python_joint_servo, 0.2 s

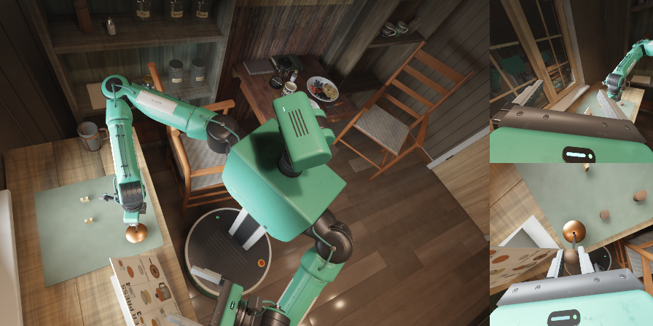R joints 78 70 -99 131 69 -75 -76, 421 -305 226, 9 2 -100, -65 -76 -7, 28. L joints 42 14 -10 134 -111 77 -22, 489 47 615, 40 -91 -7, -85 -34 -40, 110. Torso joints 754. Base. Camera 565 76 1311, -52 -22 -83, -67 70 24
right.servo_j([1.359, 1.230, -1.721, 2.292, 1.208, -1.301, -1.320])
right.gripper.move(0.028)
left.servo_j([0.740, 0.239, -0.169, 2.333, -1.940, 1.342, -0.388])
left.gripper.move(0.110)
torso.move(0.754)
base.move(0.000, 0.000, 0.000)

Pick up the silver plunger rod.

right.servo_j([1.341, 1.234, -1.725, 2.279, 1.184, -1.271, -1.327])
right.gripper.move(0.025)
left.servo_j([0.740, 0.239, -0.169, 2.332, -1.940, 1.341, -0.389])
